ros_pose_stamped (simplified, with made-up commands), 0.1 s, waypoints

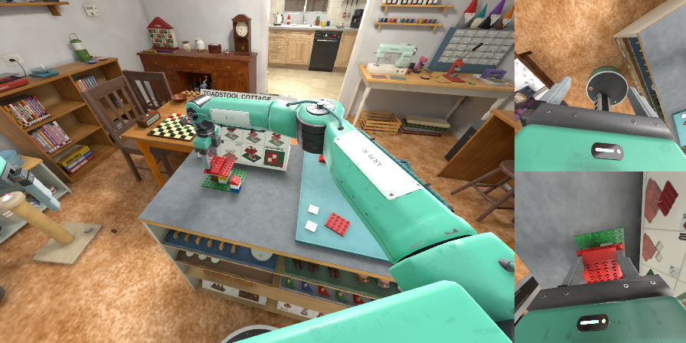R 724 35 93, 0 1 -100, 90 -45 -1, 63. L 416 380 264, -1 0 -100, 39 -92 0, 110. Base. Camera 136 -15 560, 71 -16 -68, -22 -98 0
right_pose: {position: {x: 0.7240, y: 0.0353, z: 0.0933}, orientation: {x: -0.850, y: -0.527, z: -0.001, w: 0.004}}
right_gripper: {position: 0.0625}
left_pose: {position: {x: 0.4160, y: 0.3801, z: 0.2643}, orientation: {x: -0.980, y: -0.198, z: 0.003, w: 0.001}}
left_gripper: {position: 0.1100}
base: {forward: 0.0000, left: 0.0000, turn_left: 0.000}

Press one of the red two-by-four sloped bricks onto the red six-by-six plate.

right_pose: {position: {x: 0.7221, y: 0.0362, z: 0.0893}, orientation: {x: -0.851, y: -0.525, z: 0.002, w: 0.002}}
right_gripper: {position: 0.0526}
left_pose: {position: {x: 0.4163, y: 0.3795, z: 0.2644}, orientation: {x: -0.980, y: -0.198, z: 0.003, w: 0.002}}
base: {forward: 0.0002, left: -0.0003, turn_left: 0.000}
